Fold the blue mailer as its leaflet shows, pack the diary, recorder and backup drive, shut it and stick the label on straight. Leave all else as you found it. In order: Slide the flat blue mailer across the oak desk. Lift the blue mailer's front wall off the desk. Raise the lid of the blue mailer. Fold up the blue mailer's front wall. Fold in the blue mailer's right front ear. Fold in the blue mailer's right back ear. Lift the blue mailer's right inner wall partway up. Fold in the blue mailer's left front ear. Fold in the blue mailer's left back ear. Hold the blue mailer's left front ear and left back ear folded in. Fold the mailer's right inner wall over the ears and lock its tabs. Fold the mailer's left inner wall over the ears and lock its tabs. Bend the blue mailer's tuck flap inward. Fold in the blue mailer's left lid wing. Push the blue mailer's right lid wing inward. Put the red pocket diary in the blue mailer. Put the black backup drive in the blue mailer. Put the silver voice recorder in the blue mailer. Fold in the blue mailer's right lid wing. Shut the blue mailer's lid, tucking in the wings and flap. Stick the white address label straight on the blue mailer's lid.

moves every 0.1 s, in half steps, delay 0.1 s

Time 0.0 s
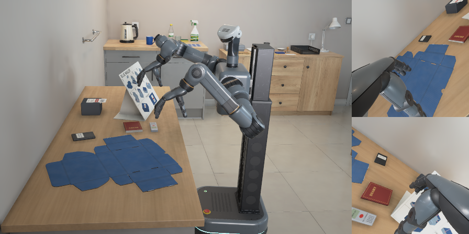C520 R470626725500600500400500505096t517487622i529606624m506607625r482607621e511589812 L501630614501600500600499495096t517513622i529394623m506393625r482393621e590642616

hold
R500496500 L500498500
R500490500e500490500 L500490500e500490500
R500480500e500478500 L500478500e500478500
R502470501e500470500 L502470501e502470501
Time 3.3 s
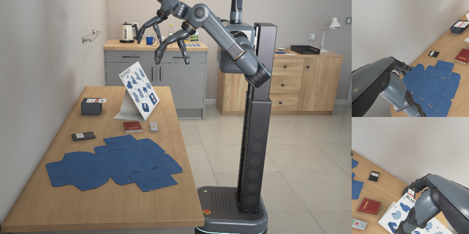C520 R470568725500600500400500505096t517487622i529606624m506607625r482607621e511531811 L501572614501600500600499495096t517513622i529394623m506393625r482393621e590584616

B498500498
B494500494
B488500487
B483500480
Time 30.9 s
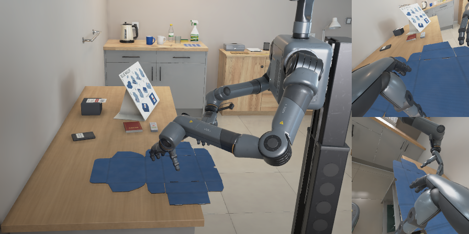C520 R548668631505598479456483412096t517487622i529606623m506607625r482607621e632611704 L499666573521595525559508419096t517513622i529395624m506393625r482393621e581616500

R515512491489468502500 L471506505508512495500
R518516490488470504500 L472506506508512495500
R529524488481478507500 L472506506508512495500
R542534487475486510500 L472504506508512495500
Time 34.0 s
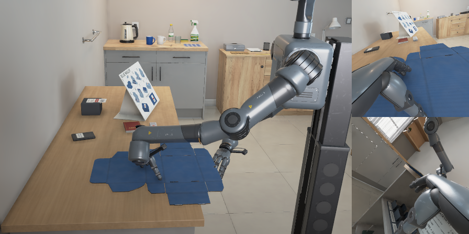C520 R559703614471582450472443423096t517487622i529606623m506607625r482607621e644627678 L484677577539588529539513409096t519514622i529395624m506393625r482393621e553607527

R494446498
R489426498500498500500 Lt488492501
R484412499498496499500
R477406499498496499500 Lt488491501
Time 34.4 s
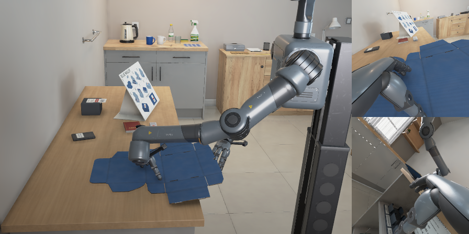C520 R558692614472582450472443423096t517487622i529606623m506607625r482607621e647623683 L484677577539588529540512409096t518514622i529395624m506393625r482393621e553607526

R469402499500496500500
R463404498500494500500
R454408497499494502500 Lt487491501
R443414496499494502500r500502499
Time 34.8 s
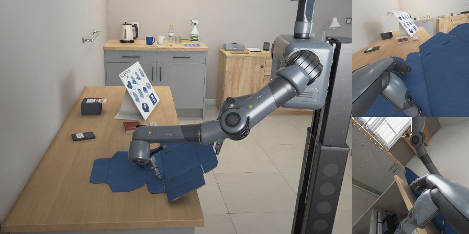C520 R553671614474582449475443422096t517487622i529606623m506607625r482606621e645619691 L484677577539588529540512409096t517514622i529395624m506393625r482393621e553607526

R434420495498494499500 Lt488490501
R427426495498494499500
R419432492500494500500
R412440492500494500500
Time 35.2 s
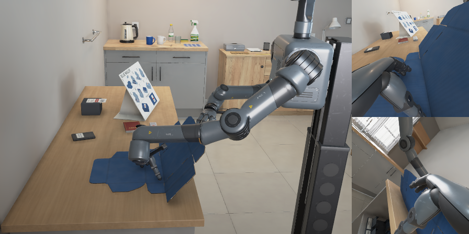C520 R538652613476582447479443421096t517487622i529606623m506607625r482607621e633619695 L484677577539588529540512409096t517514621i529395624m506393625r482393621e553607526

R407450492498496499500
R408460495498496499500
R410470499500496500500 Lt488489502
R436482513500496500500r500502500
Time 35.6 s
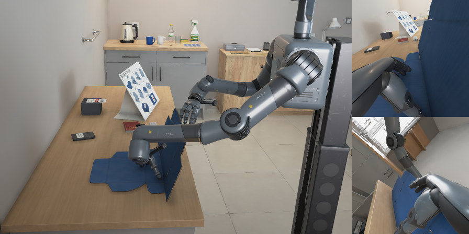C520 R522642612478581446481442420096t517487622i529606623m506607625r482606621e614620694 L484677577539588528540512409096t517514621i529395624m506393625r482393621e553607526

R478498533r500502500 Lt489488502
R519514555500500500500 Lt488488502
R547524567
R560532573
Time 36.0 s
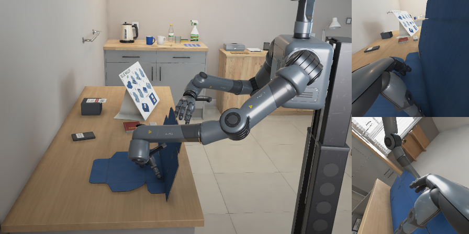C520 R519641621479581446484442420096t517487622i529606623m506607625r482608621e610618695 L484677577539588528540511409096t517513622i529395624m506393625r482393621e553607526

R559540574e577484524
R556546575
R553550576r500499500
R548550577503502495500
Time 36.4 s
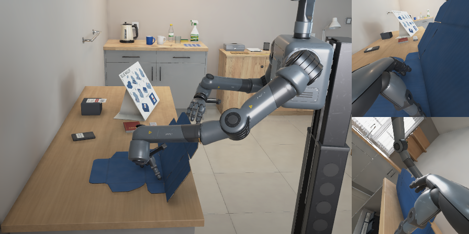C520 R532648637479581445484442420096t517487622i529606623m506607625r482608621e626616700 L484677577539588528540512409096t517513622i529395624m506393625r482393621e553607526

R541544577506504487500
R531536580509506479500
R522528584510510473500
R513520578511512472500
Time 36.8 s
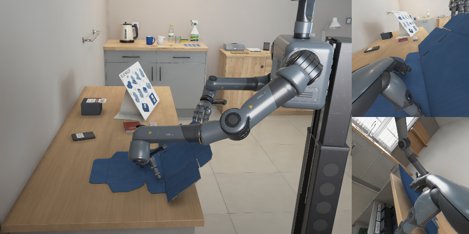C520 R541656654485585450475447419096t517487622i529606623m506607625r482607621e636612702 L484677577539588529540512409096t517513622i529395624m506393625r482393621e553607526

R509514563511510476500e502468525
R503510540508506484500
R498506518
Lt489489502
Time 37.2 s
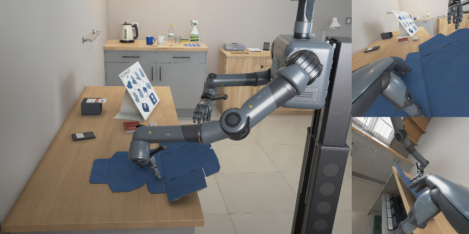C520 R544659666494590456463457418096t517487622i529606623m506607625r482607621e637606707 L485677577539588529540512409096t517513622i529395624m506393625r482393621e553607526

hold
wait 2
Lt490489501
R492504497
hold
